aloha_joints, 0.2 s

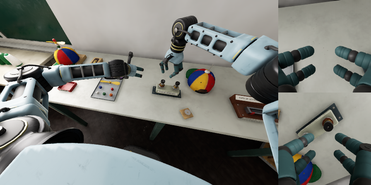R joints 104 5 -103 56 -72 88 167, 562 -20 178, 0 0 -100, 47 88 0, 36, tips 19 -26 131, 19 26 131, -19 26 131, -19 -26 131. L joints 71 60 -82 122 -147 64 -22, 563 188 135, 76 -8 -65, -10 -100 0, 30, tips 19 23 109, 19 -23 109, -19 -23 109, -19 23 109. Torso joints 674. Base. Head 17 54. Camera 124 23 544, 55 17 -81, 30 -96 0
[1.246, 1.044, -1.428, 2.132, -2.566, 1.108, -0.383, 0.27, 0.019, 0.023, 0.109, 0.019, -0.023, 0.109, -0.019, -0.023, 0.109, -0.019, 0.023, 0.109, 1.814, 0.090, -1.804, 0.979, -1.254, 1.533, 2.914, 0.32, 0.019, -0.026, 0.131, 0.019, 0.026, 0.131, -0.019, 0.026, 0.131, -0.019, -0.026, 0.131, 0.674, 0.000, 0.000, 0.000, 0.301, 0.948]

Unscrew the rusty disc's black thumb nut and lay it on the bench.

[1.247, 1.044, -1.428, 2.132, -2.566, 1.108, -0.383, 0.27, 0.019, 0.023, 0.109, 0.019, -0.024, 0.109, -0.019, -0.024, 0.109, -0.019, 0.024, 0.109, 1.760, 0.056, -1.824, 0.940, -1.276, 1.489, 2.898, 0.32, 0.019, -0.026, 0.131, 0.019, 0.026, 0.131, -0.019, 0.026, 0.131, -0.019, -0.026, 0.131, 0.674, 0.000, 0.000, 0.000, 0.299, 0.945]
